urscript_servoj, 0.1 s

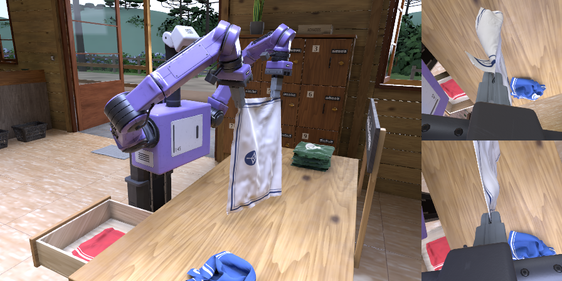R joints 124 40 102 85 -4 -126 17, 439 -108 1262, 1 44 -90, 100 0 1, 2. L joints 164 23 44 79 20 -123 143, 440 148 1262, 0 -12 -99, 91 -42 5, 2. Torso joints 696. Base. Camera 910 -903 1414, -56 77 -29, 80 60 2
servoj([2.1660, 0.6950, 1.7772, 1.4797, -0.0653, -2.2077, 0.2884]) # right
rq_move(250) # right
servoj([2.8589, 0.4021, 0.7616, 1.3799, 0.3461, -2.1481, 2.4982]) # left
rq_move(250) # left
set_torso([0.696])
set_base([0.000, 0.000, 0.0000])

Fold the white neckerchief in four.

servoj([2.1650, 0.6956, 1.7781, 1.4820, -0.0689, -2.2051, 0.2878]) # right
rq_move(255) # right
servoj([2.8642, 0.4389, 0.7631, 1.3999, 0.3242, -2.1415, 2.5168]) # left
rq_move(240) # left
